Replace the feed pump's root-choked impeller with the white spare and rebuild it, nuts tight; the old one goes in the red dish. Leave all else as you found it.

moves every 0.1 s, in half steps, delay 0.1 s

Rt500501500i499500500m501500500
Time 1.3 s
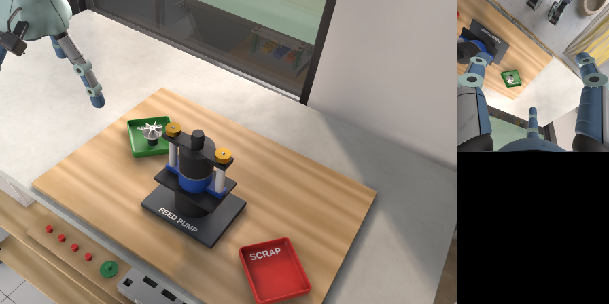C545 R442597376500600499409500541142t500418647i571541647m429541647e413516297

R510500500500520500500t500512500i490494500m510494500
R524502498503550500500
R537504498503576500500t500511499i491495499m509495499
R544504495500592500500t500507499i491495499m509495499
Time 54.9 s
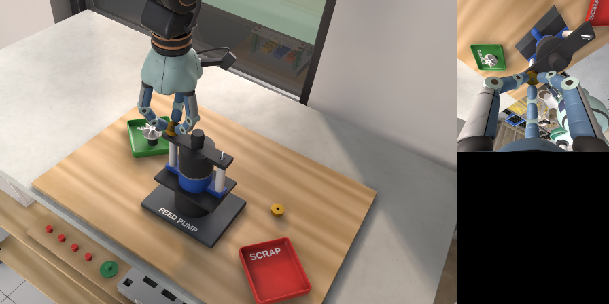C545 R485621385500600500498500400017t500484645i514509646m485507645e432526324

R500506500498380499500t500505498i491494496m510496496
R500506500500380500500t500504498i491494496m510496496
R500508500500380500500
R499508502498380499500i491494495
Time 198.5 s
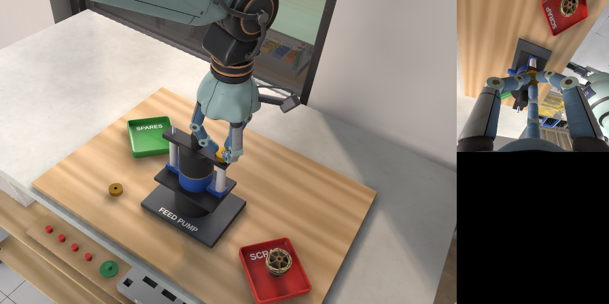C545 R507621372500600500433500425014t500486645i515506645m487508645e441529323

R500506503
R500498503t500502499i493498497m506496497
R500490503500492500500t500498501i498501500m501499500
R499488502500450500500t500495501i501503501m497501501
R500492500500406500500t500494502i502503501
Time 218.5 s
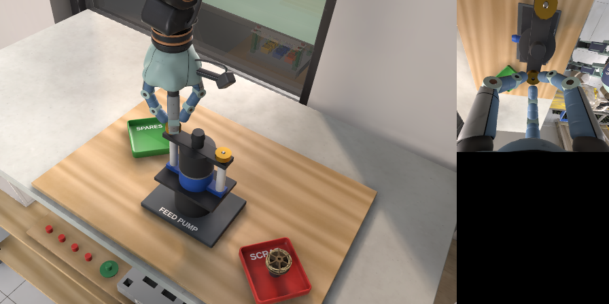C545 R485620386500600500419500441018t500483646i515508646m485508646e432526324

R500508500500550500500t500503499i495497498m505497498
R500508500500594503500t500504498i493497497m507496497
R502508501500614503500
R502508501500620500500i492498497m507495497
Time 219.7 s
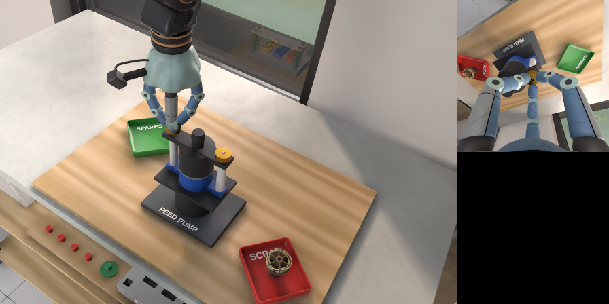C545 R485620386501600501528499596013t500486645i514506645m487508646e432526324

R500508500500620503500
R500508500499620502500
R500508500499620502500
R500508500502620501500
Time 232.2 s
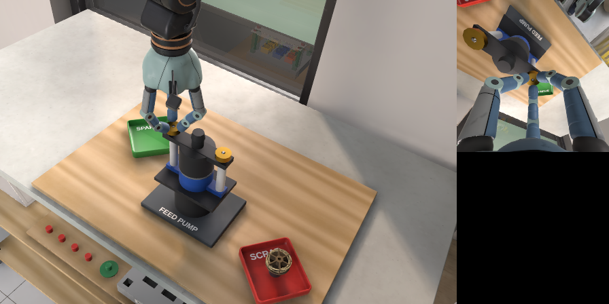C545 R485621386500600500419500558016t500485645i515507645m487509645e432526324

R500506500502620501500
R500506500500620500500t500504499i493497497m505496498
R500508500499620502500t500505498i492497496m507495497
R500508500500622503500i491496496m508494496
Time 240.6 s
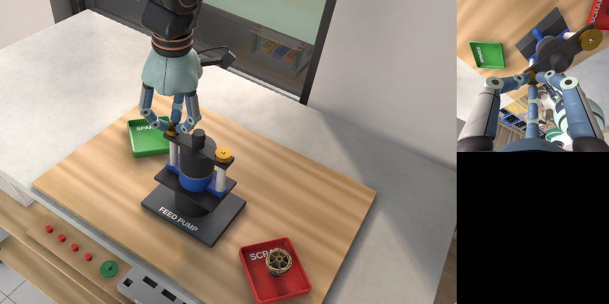C545 R485621386500600500457500410014t500486645i514506645m486508645e432526324

hold
R502508501500504500500
R500508500
hold
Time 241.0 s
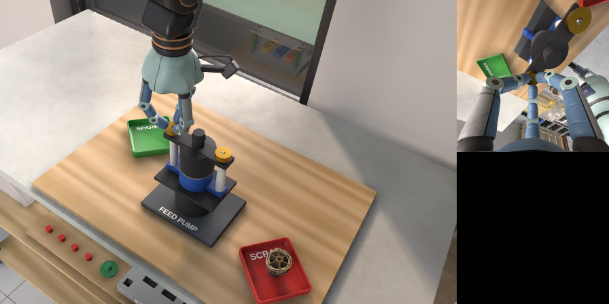C545 R485621386500600500453500412014t500486645i514506645m486508645e433526324

hold
R499498502t500502499i494498497m506497497
R500490500500492500500t500498501i499501500m501500500
R502488501500452500500t500496502i503503501m497502501
R500492500500410500500t500495502
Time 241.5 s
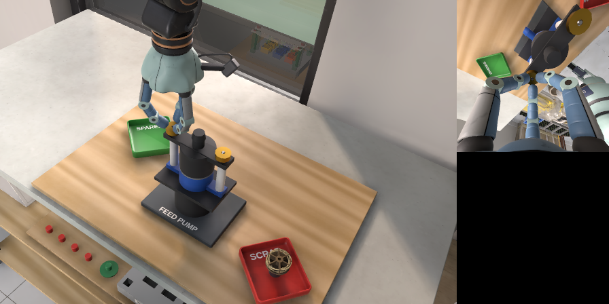C545 R485620386500600500467500406014t500484645i513507645m487508645e432526324

R500500500500390500500
R500500500500388500500
R500500500500388500500
R500500500501386498500
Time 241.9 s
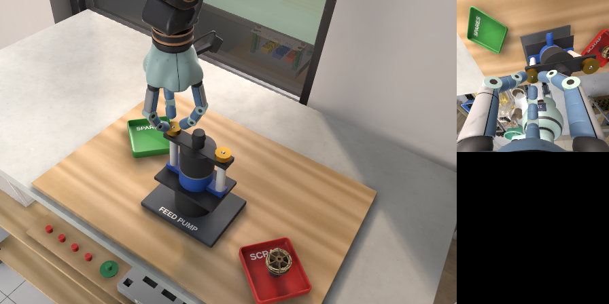C545 R485620386500600500557500418021t500481647i516509646m484509646e432526324

R500500500501386498500
R500500500498386499500
R500500500498388499500
R500500500500386500500
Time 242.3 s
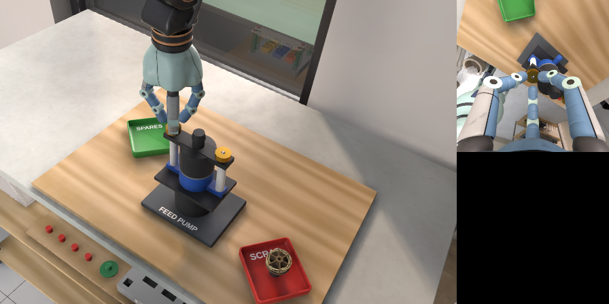C545 R485620386500600500598500479021t500481647i516509646m484509646e432526324

R500500500500386500500
R500500500498388499500
R500500500498386499500
R500500500500386500500
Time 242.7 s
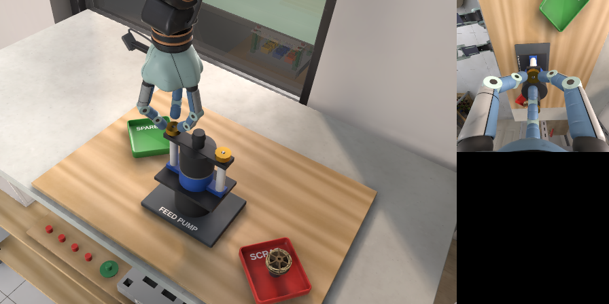C545 R485620386500600500572500569021t500481647i516509646m484509646e432526324

R500500500500386500500
R500500500498386499500
R500500500498386499500
R500500500500388500500
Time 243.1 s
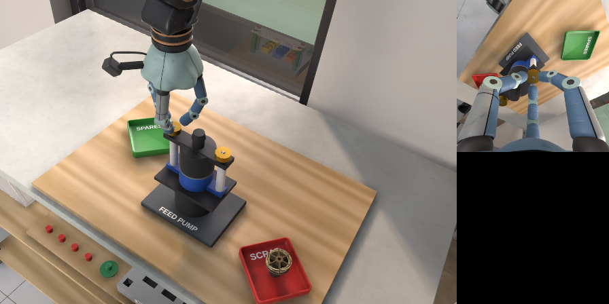C545 R485620386500600500505500600021t500481647i516509646m484509646e432526324

R500500500500388500500
R500500500500386500500
R500500500498386499500
R500500500500386497500
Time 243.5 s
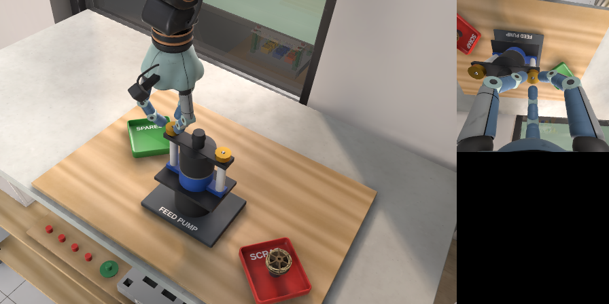C545 R485620386500600500421500561021t500481647i516509646m484509646e432526324

R500500500500388500500
R500500500500396500500
R502500501500434500500
R500500500
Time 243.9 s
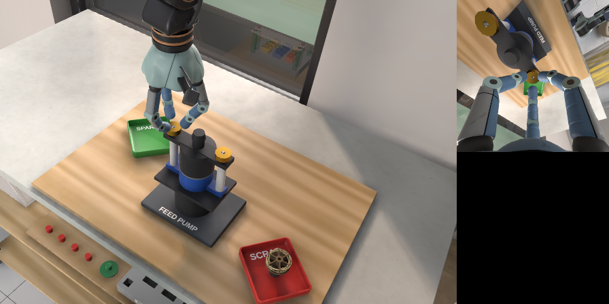C545 R485620386500600500400500506021t500481647i516509646m484509646e432526324

R500500500500496500500
hold
hold
R500510500
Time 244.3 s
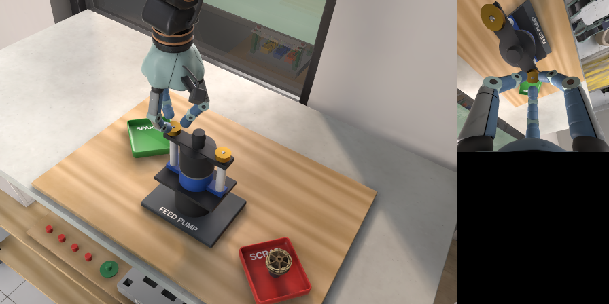C545 R485619386500600500400500504021t500481647i516509646m484509646e432526324

R502520501500508500500t500504499i496498499m504498499
R502514501500548500500t500502500i498499500m501499500
R500504500500592500500t500503499i497499499m503498499
R500506500500610500500t500504498i493497497m505495497
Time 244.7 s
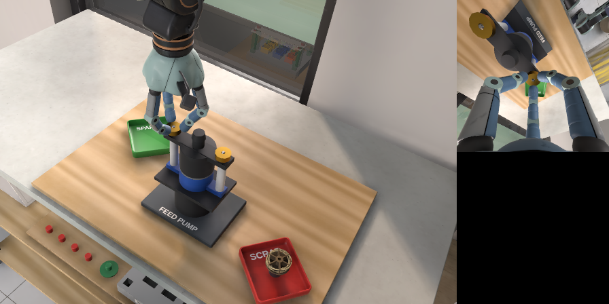C545 R485621386500600500408500538020t500482647i516508646m485510646e433526325

R500506500500614500500t500505498i493498497
R500504500500614500500t500504498
R500504500502616501500
R500506500500614503500
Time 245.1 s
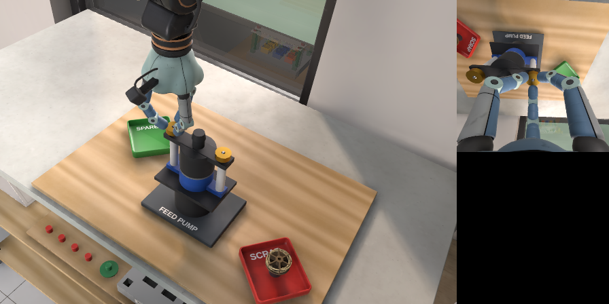C545 R485621386500600500468500595017t500484645i515508645m486508645e432526324

R502506501500616503500t500504499i494497498m505497498
R502506501500614500500t500504498i494497497m506496497
R500506500500616500500t500505498i492497497m507496497
R500506500500614503500t500505498i491496496m508495496
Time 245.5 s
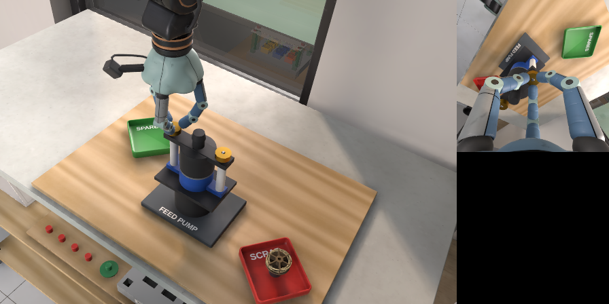C545 R485621386500600500560500580014t500486644i514507645m486508645e433526325

R500506500500616503500
R500506500500616500500
R500506500500614500500
R500506500502614501500
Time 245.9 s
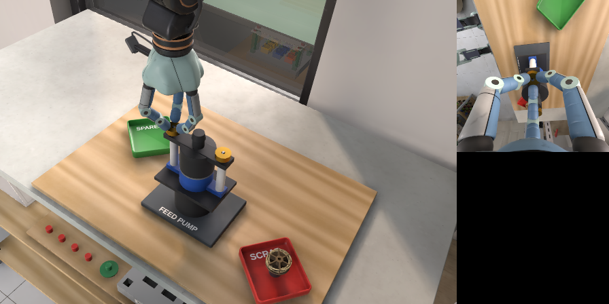C545 R485621386500600500598500517014t500486644i515506645m487508645e433527325

R500506500502616501500
R500506500500616500500
R499506502499616502500
R500506503500616503500
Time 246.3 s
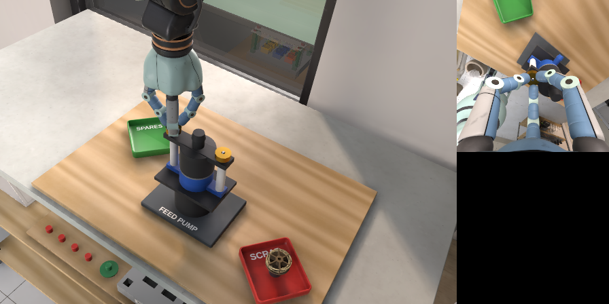C545 R485621386500600500577500436014t500487644i516504645m488510645e433526325

R502506501500614500500
R500508500500616500500
R500508500500616500500
R502506501500616500500
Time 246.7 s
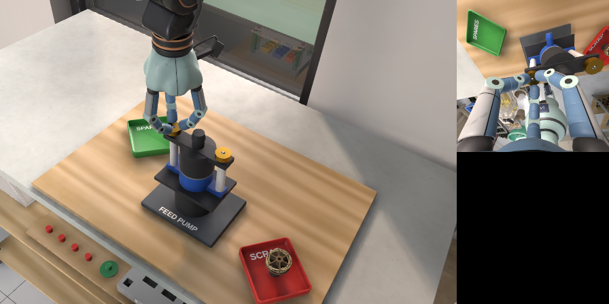C545 R485621386500600500492500400015t500486644i516503645m489512645e433526325

R502508501500606500500
R500508500500568500500
R499506502500526500500
hold
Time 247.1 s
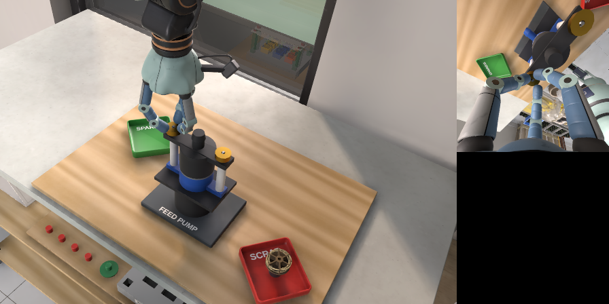C545 R485622386501600500453501412016t500487644i517500645m492516644e433526324

hold
R500488500i490501497m504490497
R503472500499496502500t500501500i492502498m502491498
R511460496500468500500t500498501i499503500m498495500
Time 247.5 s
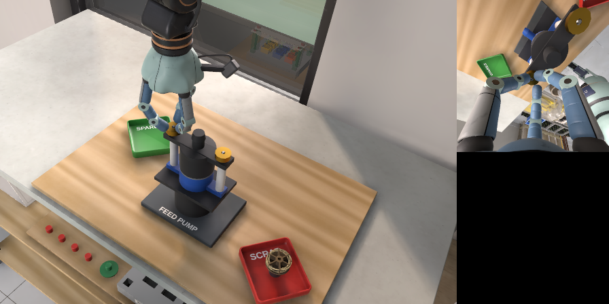C545 R486619386500600500454500411005t500488644i510502643m493508643e432526324

R521464486500434500500t500493503i506507504m491501504
R531480478500412500500i507507504m490502504
R538496476500402500500t500496501
R541504476498398499500m497501501
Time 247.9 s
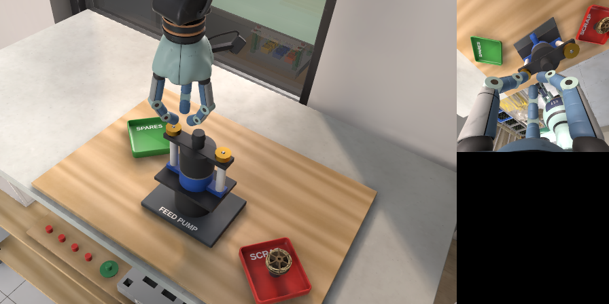C545 R492614382500600500513501401020t500482646i516509647m485509646e433526322

R542506474498396499500t500499500
R542506474498396499500
R542506474498396499500
R539506474500398500500
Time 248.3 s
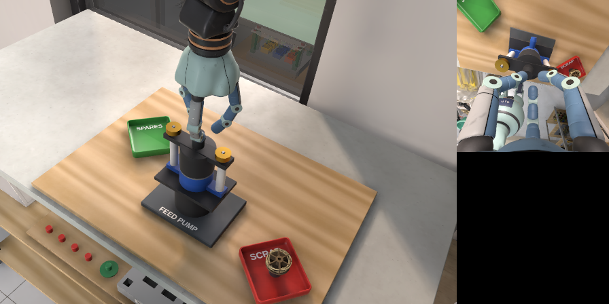C545 R501615376500600500580500439022t500481646i517509647m484510647e437527323

R537510478500400500500
R528516483500418497500
R517520490500442497500
R506514495500470500500
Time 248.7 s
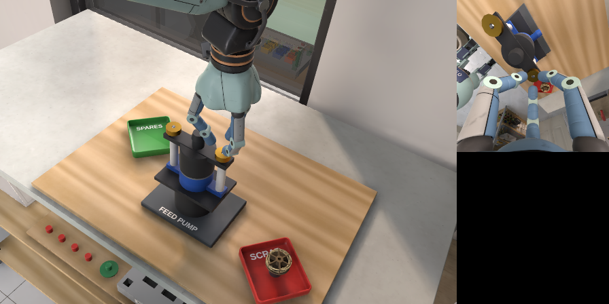C545 R507619372500600500600500499022t500481646i517509647m484510647e441529323

hold
R500500500500498500500
hold
hold
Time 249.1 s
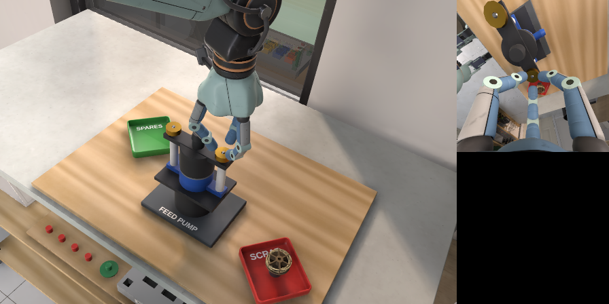C545 R507619372500600500600500501022t500481646i517509647m484510647e441529323

R500512500i499500500m501500500
R497522500500510500500t500503499i495497498m505497498
R497518500500550500500t500502500i498499500m502499500
R498506499500592500500t500503499i496498498m504498498
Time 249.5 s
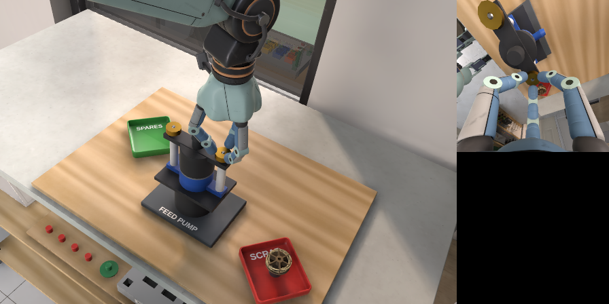C545 R507622372500600500597500476020t500482646i516507647m486511646e441529323

R500506500502612501500t500505498i493498497m505494497
R500506500502618501500i491499497
R497506500500616503500i493499498m504494498
R497508500500616503500t500502499i493499497m505493497
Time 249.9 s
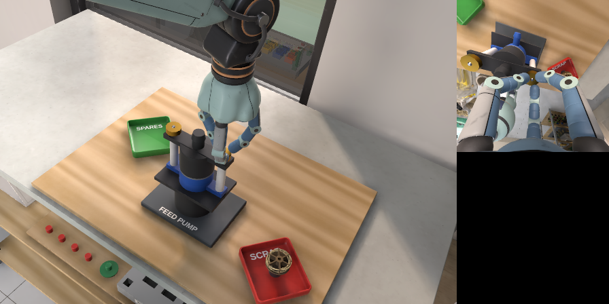C545 R507621372500600500544500410014t500486644i514504645m489513645e441529323

R497508500499618502500t500503499i492499497m505491497
R497508500499618502500i491499496m506490496
R499508502502618501500t500504498i489499496
R499508502502610501500i489500496
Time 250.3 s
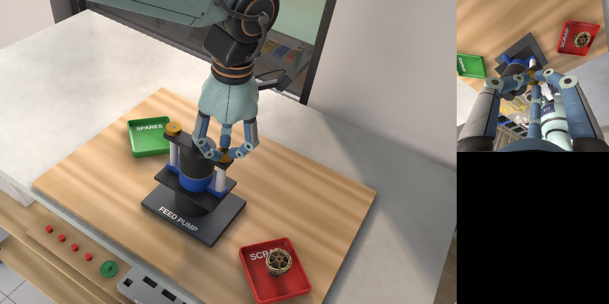C545 R507621372500600500469500405015t500486644i516502645m491514645e441529323

R499508502500570500500
R498506503499526502500
hold
hold
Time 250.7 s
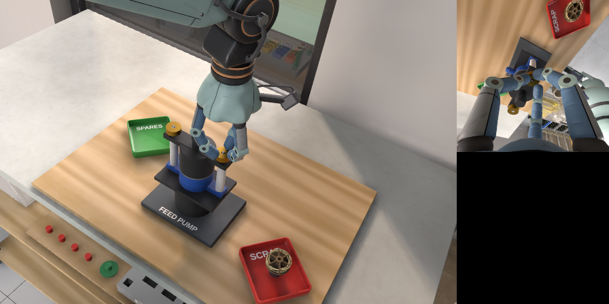C545 R507621372500600500442500419015t500486644i516499644m493516645e441529323

R497490500t500503499i490501496m504489496
R494470498500500500500t500496501i496505499m497493499
R483444490500492500500t500483502i510512501m485502501
R471434476500484500500t500473503i524518504m472511504
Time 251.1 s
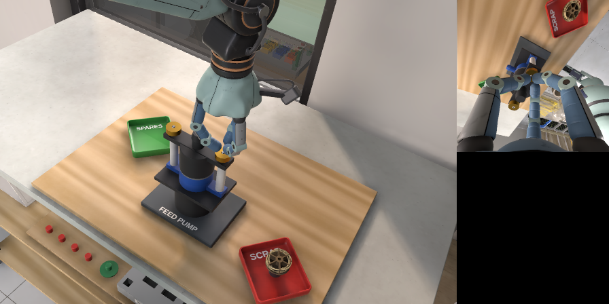C545 R505615371500600500444500417014t500482645i513504643m490509644e439527321

R456440462500480500500t500477502i523516503m474511503
R443452452500476500500
R435462444500474500500t500495500
R435474444499476502500
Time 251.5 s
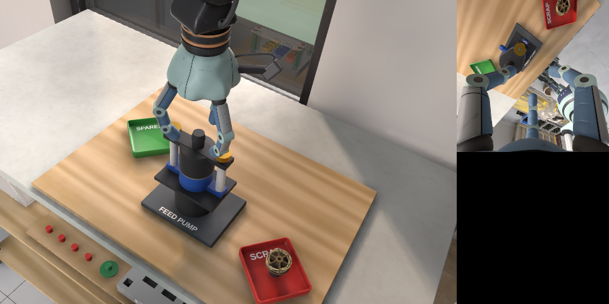C545 R494604361501600501460501409065t500459647i535520647m465520647e425520311

R450486457499484502500i501501500
R469492474499490502500
R487496488499494502500
hold
